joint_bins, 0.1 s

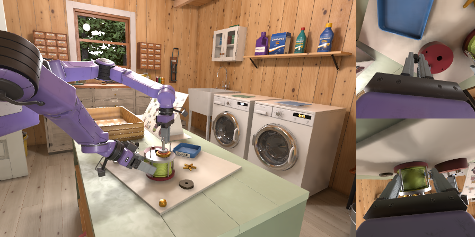R joints 100 -14 49 89 9 53 -76, 492 203 51, 66 49 -56, -60 80 0, 80. L joints 106 65 57 86 74 85 -21, 529 427 75, 1 0 -100, -26 -97 0, 14. Torso joints 685. Base. Camera 651 -466 394, -7 97 -23, 100 8 4

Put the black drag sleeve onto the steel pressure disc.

128 128 128 128 128 128 128 190 131 122 131 132 128 133 135 0 128 128 128 128
